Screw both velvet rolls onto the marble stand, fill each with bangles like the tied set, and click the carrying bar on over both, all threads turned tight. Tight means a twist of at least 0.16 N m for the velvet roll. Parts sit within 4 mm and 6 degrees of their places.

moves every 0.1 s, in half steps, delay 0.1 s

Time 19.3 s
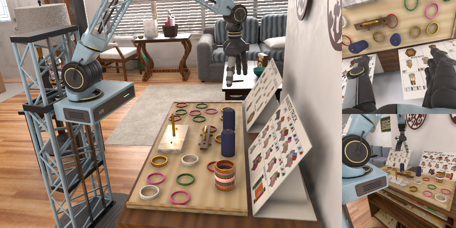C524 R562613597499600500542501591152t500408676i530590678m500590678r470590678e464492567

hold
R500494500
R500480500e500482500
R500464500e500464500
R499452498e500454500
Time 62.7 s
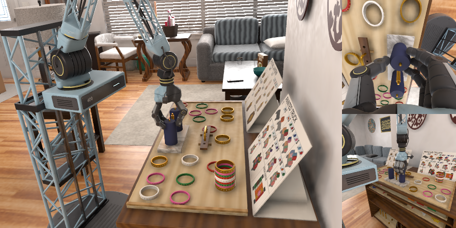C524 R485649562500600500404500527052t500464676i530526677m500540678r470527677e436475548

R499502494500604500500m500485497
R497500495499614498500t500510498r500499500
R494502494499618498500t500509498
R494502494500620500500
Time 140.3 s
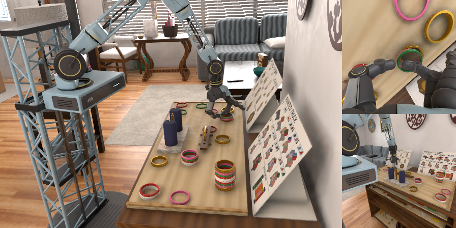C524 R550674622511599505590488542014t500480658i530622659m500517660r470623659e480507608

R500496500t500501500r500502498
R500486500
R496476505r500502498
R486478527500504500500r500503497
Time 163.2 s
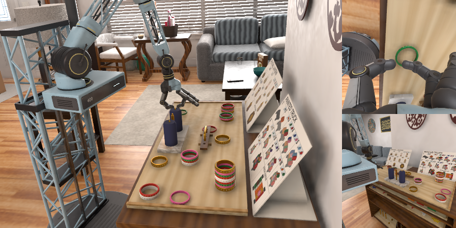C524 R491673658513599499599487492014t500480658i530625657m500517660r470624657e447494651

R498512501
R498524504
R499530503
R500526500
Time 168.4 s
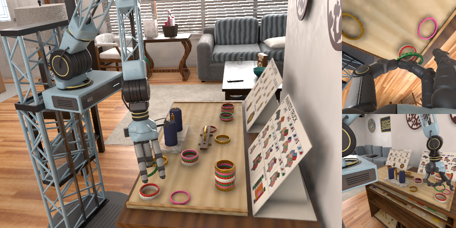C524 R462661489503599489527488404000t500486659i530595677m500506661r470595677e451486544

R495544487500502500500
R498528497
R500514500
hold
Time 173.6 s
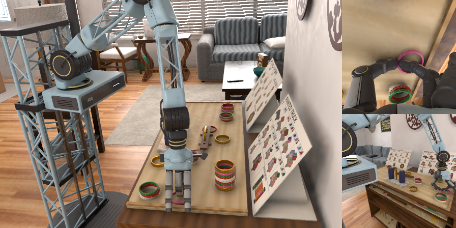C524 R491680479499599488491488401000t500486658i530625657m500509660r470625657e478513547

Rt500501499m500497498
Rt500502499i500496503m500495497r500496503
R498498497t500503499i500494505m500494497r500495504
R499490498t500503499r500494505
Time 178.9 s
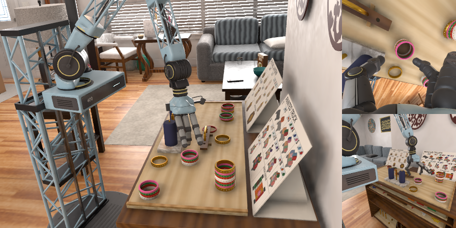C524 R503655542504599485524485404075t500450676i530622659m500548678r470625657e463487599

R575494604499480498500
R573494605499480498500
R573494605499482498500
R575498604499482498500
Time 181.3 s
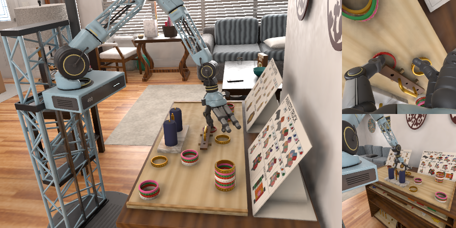C524 R540674592509599485551483416073t500451676i530622659m500548678r470625657e475509630

R508502514t500499500
R512502521499500498500
R516500528
R519500533t500498501
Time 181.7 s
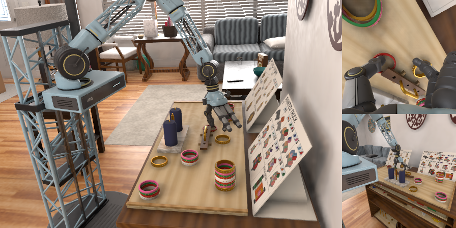C524 R543674596509599485551483416073t500451675i530622659m500548678r470625657e475510633

R517502529t500498501
R512502525t500497501
R509502516
R506502510
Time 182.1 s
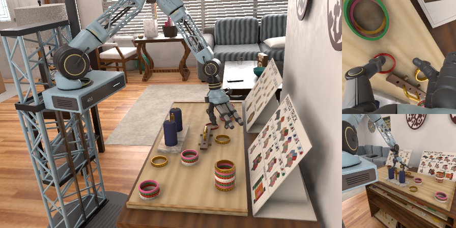C524 R545674601509598485551483416073t500452676i530622659m500548678r470625657e475512637

Rt500496500
hold
R498498497e497500506
R494492494t500500498i500502498m500498499
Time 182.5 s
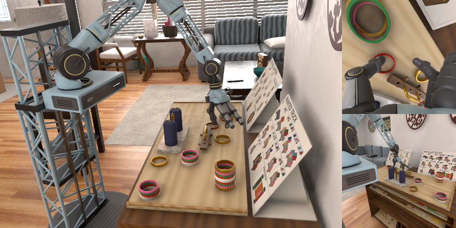C524 R546673601509598485551483416075t500450676i530622659m500548678r470625657e474512637

R494480494t500506493m500495494
R492470502500500500500t500511488m500492489
R473482525504498502500t500512484i500503497m500490485
R454504548505496504500t500511488m500490488
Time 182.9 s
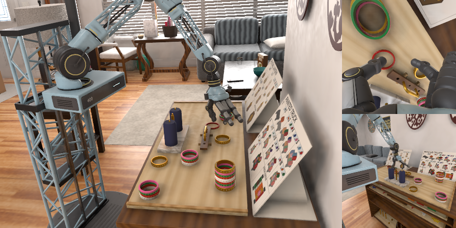C524 R543669603509599486552484416056t500459666i530621660m500538667r470625657e471508638

R450518550505496504500t500508492m500490493
R457518541504496502500m500490497
R471512529504498502500t500503499m500490499
R482506517t500502501m500490500
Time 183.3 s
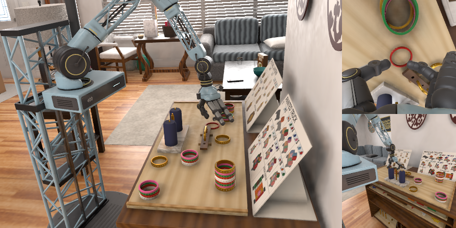C524 R534672612507599489554487417035t500468656i530621661m500526660r470625657e469507640

R492504507t500505502m500495500
R497502502t500507501m500495500
Rt500510500m500496500
Rt500500499m500497499
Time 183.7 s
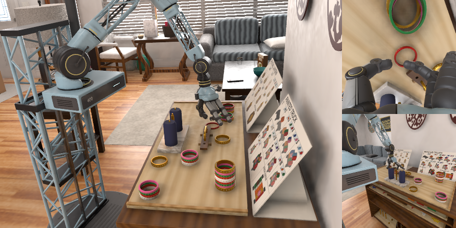C524 R533673613507599490554488417022t500474658i530621661m500519660r470625657e468507640

Rt500503498i500502498m500492496r500496504
Rt500501500i500504496m500499500r500500501
Rt500504501
Rt500505501
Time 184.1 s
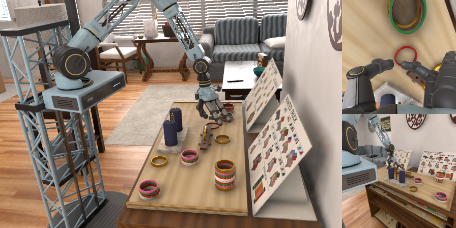C524 R533673613507599490554488417016t500476658i530620661m500516659r470624658e468507640

Rt500503499i500504497m500496498r500499500
Rt500501500i500505496m500501500r500501499
Rt500501500r500503498
Rr500503497
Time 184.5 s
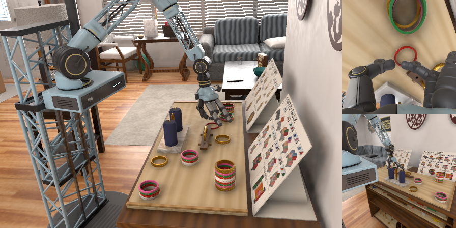C524 R533673613507599490554488417014t500479658i530623658m500516659r470622659e468507640

Rt500501500r500503497
Ri500502498
R500502500
R498514504
R498524508
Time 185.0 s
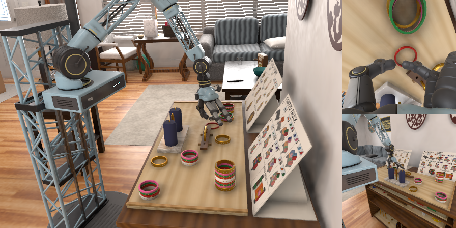C524 R533673613507599490554488417014t500480658i530623659m500517660r470625657e469507640

R499528505
R501524502
R500520500
R500516500t500502500i500502498m500499500
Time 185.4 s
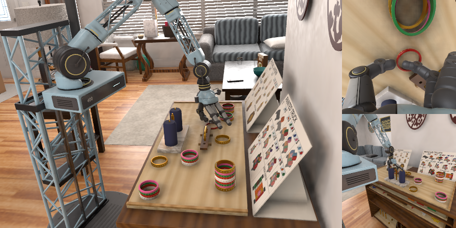C524 R533679614506599489554488417014t500480658i530623659m500517660r470625657e472511640

R500508500t500505500m500495500
R502504499
hold
R502504496t500503501m500495500
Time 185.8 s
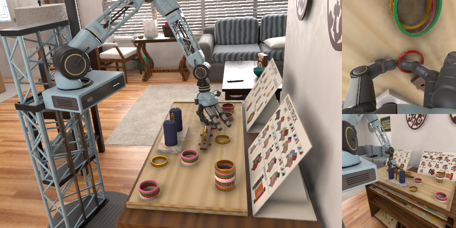C524 R532680615506599490554488417007t500483657i530622659m500513660r470625657e472511640

Rt500503501
Rt500503501m500495501
Rt500504500m500496500
Rm500499500
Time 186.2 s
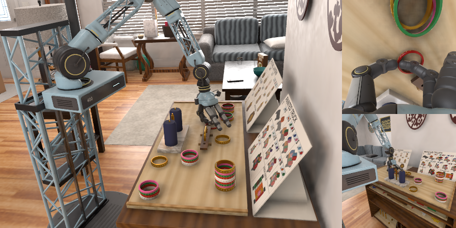C524 R532680615506599490554488417000t500485658i530622659m500509660r470625657e472511640

Rt500501499i500502498m500496497r500499501
R502498496t500502499i500500499m500495497r500496504
R502492496i500499501m500494497r500494505
R501480497m500495498
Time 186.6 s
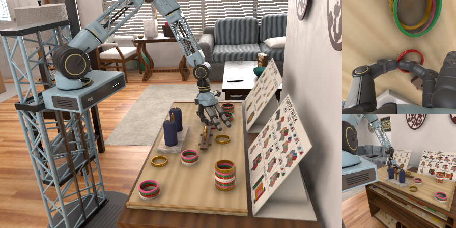C524 R533680614506599490554488417000t500486657i530620661m500507659r470623658e472511640

R500468500t500503499i500501499
R502452503t500504498i500499500m500496498r500496503
R511440510i500498501m500495498r500495504
R533444529500498500500t500505498i500496503m500494497r500494504
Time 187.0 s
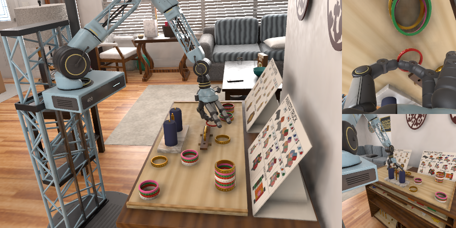C524 R533672615507599490554488417000t500486658i530619662m500507660r470617663e467505641

R553460548t500505497i500493505m500493496r500495504
R563482556t500506497i500493505m500492496r500496503
R559498553500498500500i500494504m500491495r500496502e508538537
R549506543t500507496i500495503m500490495
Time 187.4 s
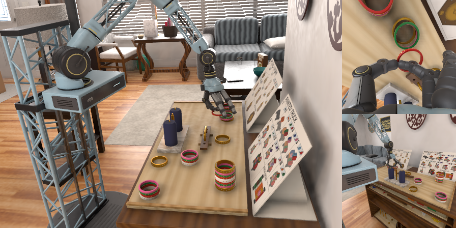C524 R544665624506599490555488417000t500487658i530612667m500507660r470612667e466509648

R539506535i500496503m500489494r500497502
R527502522t500508495i500496503m500488493r500497502
R515502510
R507500505t500509494i500496502m500487492r500496502
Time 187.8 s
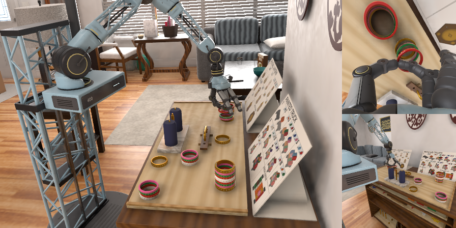C524 R552666631506599490556488418000t500487658i530607670m500507660r470607670e467514651

hold
Rt500510494i500497501m500486491r500496502
Ri500497502m500485491r500496502
R499502498t500511493i500496502m500484490r500496502
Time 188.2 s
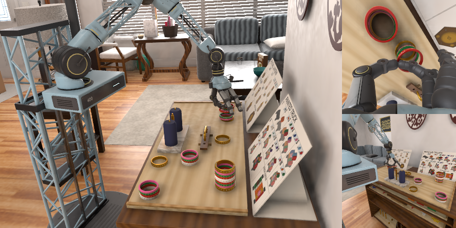C524 R552666631507599490556488418000t500487658i530603672m500507660r470603672e467514651

R498510497i500496502m500483490r500496502
R496518493
R497522495t500513492i500497502m500482489r500496502
R499520498i500496502m500482488r500496502
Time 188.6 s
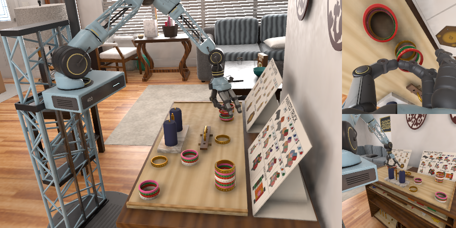C524 R552669630507599490556488418000t500487658i530599674m500506660r470599674e469516650

R500514500
R500508500t500510493i500498501m500486491
R500504500t500503498i500501499m500495497r500501500
Rt500499500i500503499m500500501r500502499
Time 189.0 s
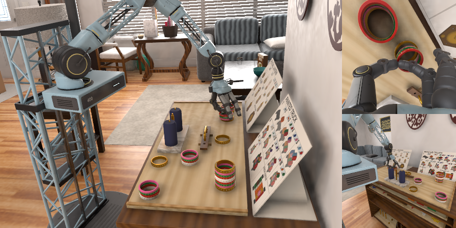C524 R552672630507599490556488418000t500487658i530596676m500506661r470596675e470517650

Rm500501500
R499500498t500498500
Rt500496499i500512493m500506499r500512493
Rt500494500i500516490m500509499r500519489
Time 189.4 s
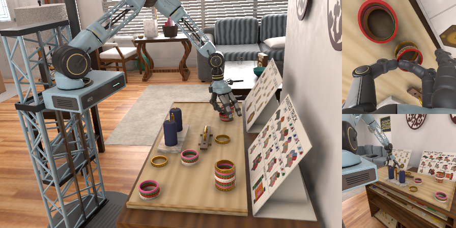C524 R552672630507599490556488418000t500485659i530599674m500508661r470598674e470517650

Rt500494500i500516490m500509500r500520488
Rt500496500i500515489m500506500r500515489
Rt500499500i500511492r500509493
Ri500507494r500504496
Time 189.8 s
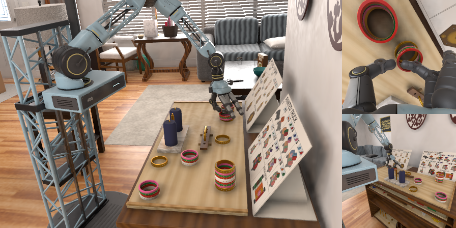C524 R552672630507599490556488418014t500480658i530619662m500517660r470620661e470517650

R500498500i500504497r500505496
R500490500r500504496
R498480501
R498470501r500502498
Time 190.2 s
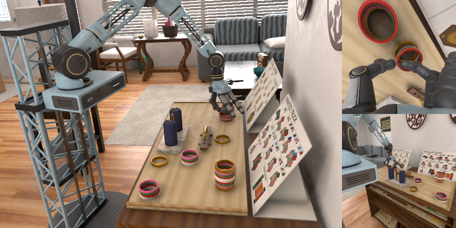C524 R552670630507599490556488418014t500480658i530624658m500517660r470623658e469516650

R500468500
R500474500
R499484498
hold
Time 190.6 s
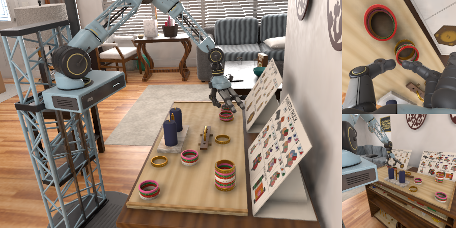C524 R552665630507599490556488418014t500480658i530624657m500517660r470625656e467512650

hold
hold
Rt500498503i500499501m500503503r500498502
Rt500483514i500491507m500518513r500490508
Rt500459521i500479514m500545520r500478515
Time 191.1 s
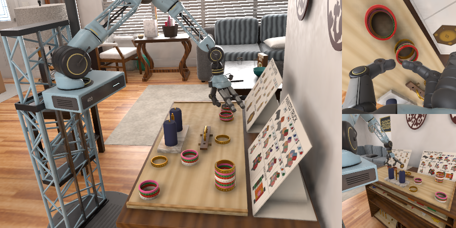C524 R552664630507599490556488418022t500477662i530622659m500522665r470623659e467512650

Rt500441516i500474517m500560515r500474517
Rt500442505i500475514m500554505r500475514
Rt500464498
Rt500480496m500515497
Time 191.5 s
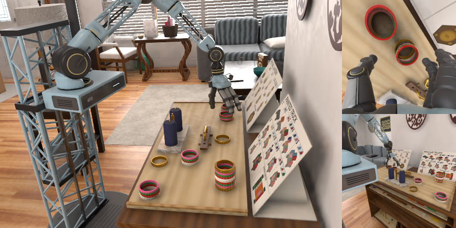C524 R552664630507599490556488418147t500415678i530594677m500586680r470594677e467512650

hold
Rm500502499
R503496505500498500500t500502499i500496500m500497499r500496500
R508490514501494502500t500506499i500492500m500493500r500492500
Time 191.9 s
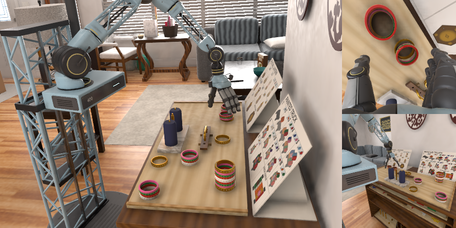C524 R552664631507599490556488418152t500409676i530590678m500589678r470590678e467512650

R516488528504488502500t500509499i500490500m500491500r500490500
R524494541505480504500t500510500i500490500m500490500r500490500
R530500555509472507500t500510500i500490500m500490500r500490500
R534504561510468508500t500508500i500490500m500489500r500490500
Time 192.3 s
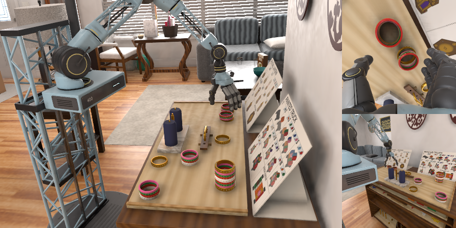C524 R557663639505600494567493426133t500420676i530577678m500577678r470577678e469514648

R532502555509470507500t500507500i500489500m500489500r500489500
R527502547506476506500t500506500i500489500m500489500r500489500
R519502536505484504500t500506500i500489500m500489500r500489500e514522501
R511502523504490502500t500507500i500489500m500489500r500489500
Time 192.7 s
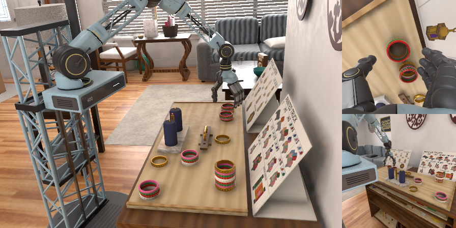C524 R563664649500600499580499440112t500428677i530564678m500563678r470564678e474519646

R506500510t500508499i500489500m500489500r500489500
R502498503502498499500t500509499i500495500m500496500r500491500
Rt500509500i500495500m500495500r500496500
R500500500500500500500t500510500i500496500m500496500r500497500
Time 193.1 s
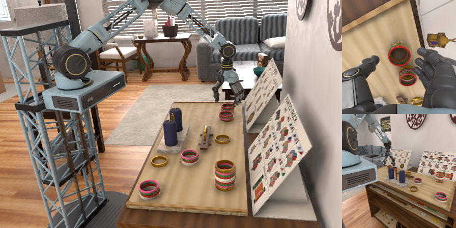C524 R564664651500600500581500442095t500437676i530555678m500555678r470553678e474520646

Rt500506500i500500499m500500499r500500499
Rt500502500i500498500m500498500r500496500
Rr500499500
Rt500502500
Rt500504500
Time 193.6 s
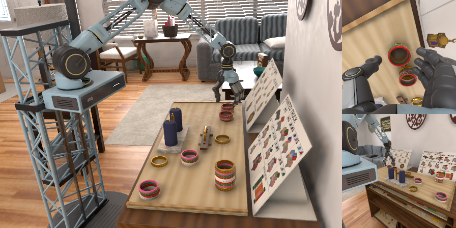C524 R564664651500600500581500441086t500442676i530551678m500551678r470551678e474520646

R499502498
R501510497t500501500i500499500m500499500r500499500
R501522497t500507500i500495500m500496500r500496500
R502536499t500502500i500499500m500499500r500501500
R500544500i500501500m500501500
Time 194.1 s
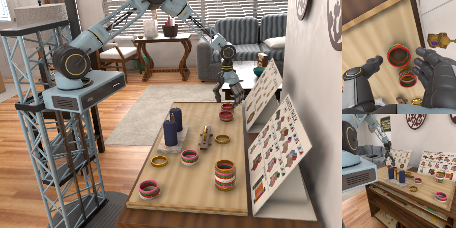C524 R564667651500600500581500442080t500447676i530549678m500550678r470549678e476523647

R500544500m500502500r500502500
R500536500t500502500i500497500m500497500r500497500
R500522500t500506500i500493500m500493500r500493500
R499512498t500509500i500489500m500490500r500489500
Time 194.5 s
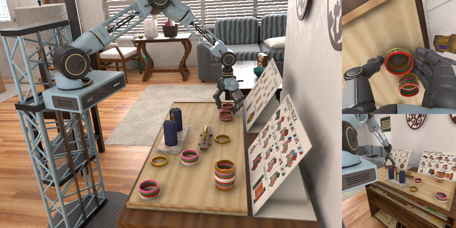C524 R564676651500600500581500441078t500448676i530549678m500549678r470549678e479528647

Rt500511500i500488500m500488500r500488500
Rt500505500i500495500m500495500r500495500
Rt500500499i500495500m500501500r500495500
Ri500495500m500501500r500495500
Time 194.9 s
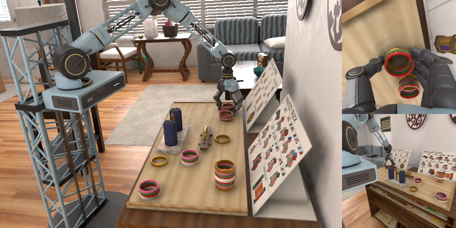C524 R564676651500600500581500442068t500452676i530539678m500543678r470544678e479528647

hold
R498506501i500495500r500495500
Ri500495500r500495500
Ri500495500
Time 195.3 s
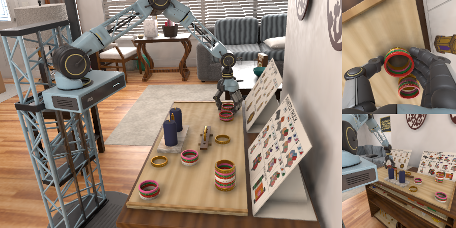C524 R564676651501600499581499442069t500451676i530533678m500543678r470543678e478528647

Ri500495500
Ri500494500r500495500
Rr500495500
Ri500494500r500495500
Ri500493500r500495500
Ri500498499
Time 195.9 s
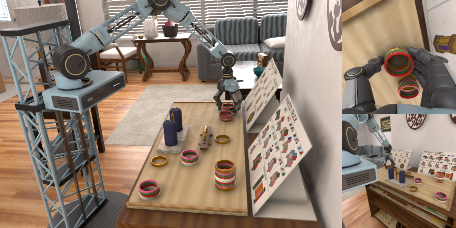C524 R564676650501600499581499441070t500450675i530530679m500544678r470541678e478527647

Rr500494500
Rr500494500
Rr500494500
hold
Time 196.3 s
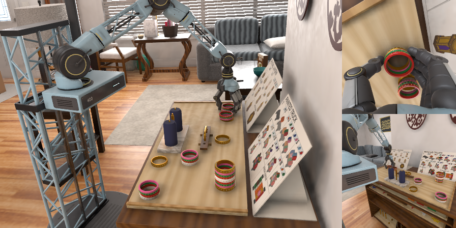C524 R564676650501600499581499442070t500450675i530530678m500544678r470539678e478528647

Ri500499500
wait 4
Rt500502500m500499499r500498499
Rt500508500i500495499m500496499r500495499
Rt500514499i500492498m500493499r500492499
Rt500516498i500490497m500492499r500492498
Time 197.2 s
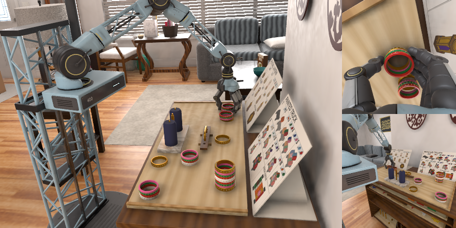C524 R564676651501600499581499442068t500452676i530531678m500543678r470537678e479528647

Ri500488497m500491499r500494499
Rt500515498m500490499
Rt500515498m500489499
hold
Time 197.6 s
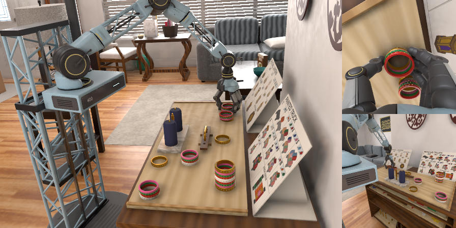C524 R564676651500600500581500441066t500453676i530529678m500543678r470532677e479528647

hold
R498498501
R498488501
R499474498
R499460498
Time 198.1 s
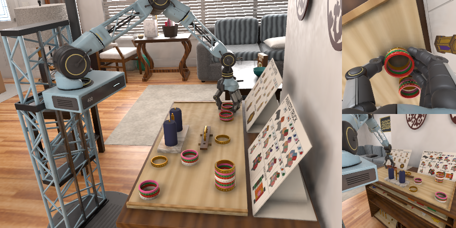C524 R564674651500600500581500442066t500453676i530529678m500542678r470532677e478526647

R496440498
R493420495
R486402488
R477392481500498500500e453426488
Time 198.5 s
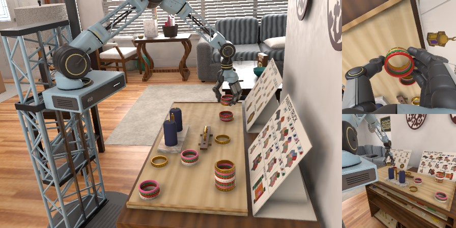C524 R562658650501600500581500441066t500453676i530529678m500542678r470532677e472515644

R462394471500496500500
R448402463499496503500
R435420448499496503500
R422438439498494501500
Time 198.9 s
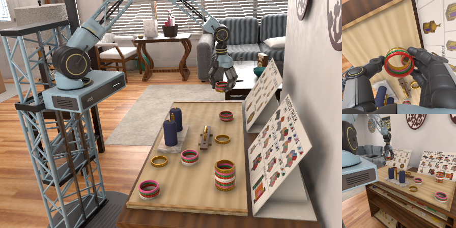C524 R552637642501600500583500444066t500453676i530529678m500542678r470532677e460497639

R412460433498494501500
R407478429499496503500
R406498427499496503500e455450464
R405508426499494503500e459458466
